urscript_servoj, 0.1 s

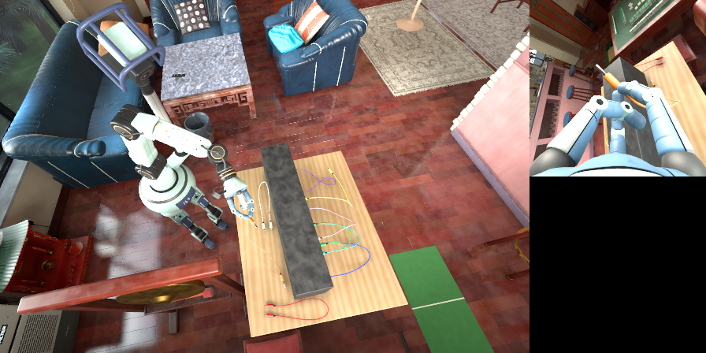R joints -14 8 98 -76 41 -96, 628 -7 441, 78 -45 -45, -47 7 -88, 13, tips 0 28 102, 7 4 146, -7 4 146. Torso joints 304. Base. Camera 916 -204 1254, -34 39 -86, 84 53 -9
servoj([-0.2456, 0.1437, 1.7121, -1.3223, 0.7099, -1.6832])
rq_move(231)
set_thumb([0.000, 0.028, 0.102])
set_index([0.007, 0.004, 0.146])
set_middle([-0.007, 0.004, 0.146])
set_torso([0.304])
set_base([0.000, 0.000, 0.0000])

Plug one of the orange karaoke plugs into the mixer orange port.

servoj([-0.2680, 0.1147, 1.6928, -1.4063, 0.7593, -1.6252])
rq_move(223)
set_index([-0.011, 0.003, 0.136])
set_middle([0.011, 0.003, 0.136])
